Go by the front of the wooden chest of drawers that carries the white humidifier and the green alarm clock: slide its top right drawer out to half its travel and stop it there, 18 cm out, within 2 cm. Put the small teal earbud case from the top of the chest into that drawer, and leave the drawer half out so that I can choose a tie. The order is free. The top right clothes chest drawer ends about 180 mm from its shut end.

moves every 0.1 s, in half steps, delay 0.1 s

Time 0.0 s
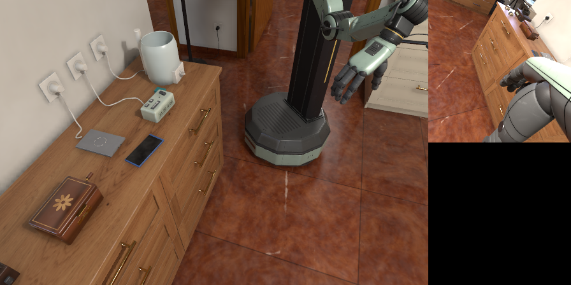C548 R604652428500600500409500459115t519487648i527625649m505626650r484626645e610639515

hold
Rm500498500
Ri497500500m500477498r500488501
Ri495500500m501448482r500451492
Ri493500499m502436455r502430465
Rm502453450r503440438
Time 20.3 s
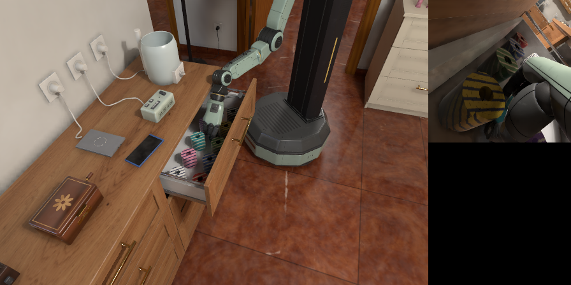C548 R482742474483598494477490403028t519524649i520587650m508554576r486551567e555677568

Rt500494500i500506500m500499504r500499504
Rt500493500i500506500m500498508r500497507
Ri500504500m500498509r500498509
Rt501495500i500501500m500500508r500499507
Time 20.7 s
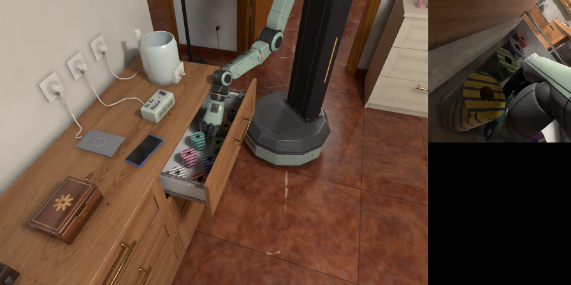C548 R482742474483598494477490403033t519521648i519592650m508553580r486550571e555677568

Rm500500506r500500505
Ri500499500
Rr500500503
Rt501499501
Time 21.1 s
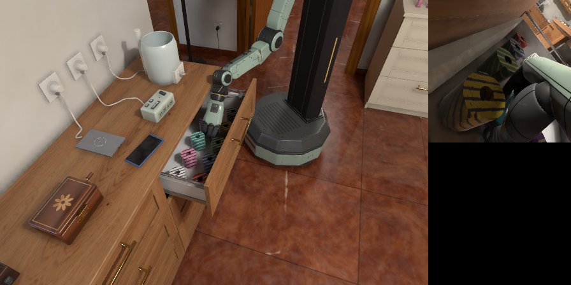C548 R482742474483598495477491403036t519517648i519593650m508552589r486549579e555677568

R500500500r500500502
R500484500t501500501
R500466500r500500499
R499450498499500503500t500502500m500500501r500500499
R502444499
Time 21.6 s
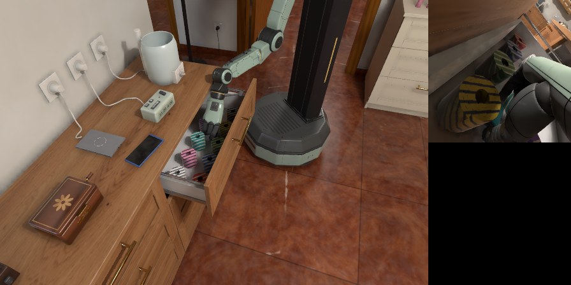C548 R482738474483598494477490403036t520517649i519593650m508552589r486549581e555677568

R502438499t499502499
R499434498501500502500
R499424498
R502414496501500502500t500498500i500502500
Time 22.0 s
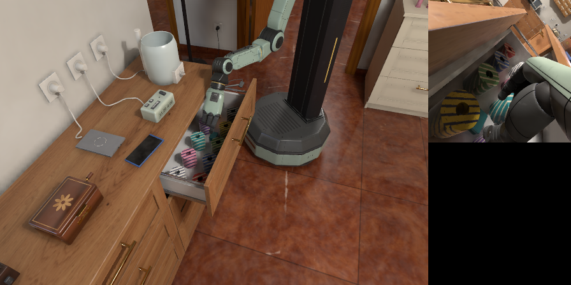C548 R482723474481598494477490403034t519520648i519593650m508552590r486549580e556678568

R504408495t500494500i500506500
R508406495t500491500i500509500
R514406493t500490500i500510500
R516406492
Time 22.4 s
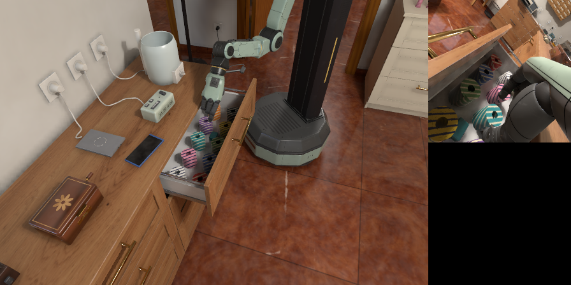C548 R483702473480598495477490403044t519513648i519600650m508552590r486549580e554676565

R517410494
R516418495
R513438494
R508458495
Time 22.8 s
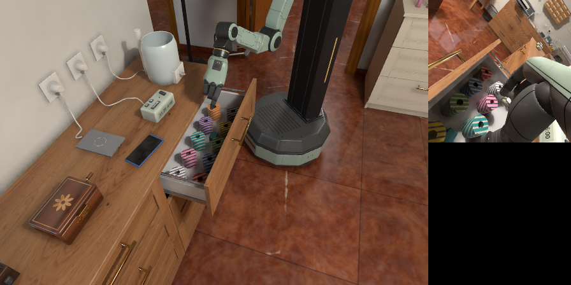C548 R487685472480598495477490403051t519508649i519604650m508552590r486549580e551673561

R503478498
hold
hold
hold
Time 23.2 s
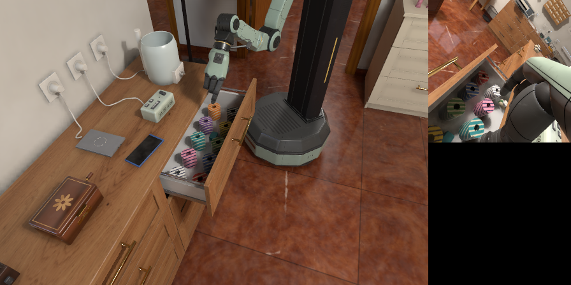C548 R488680471480598495477490403051t519508649i519604650m508552590r486549580e550672559

hold
hold
hold
hold
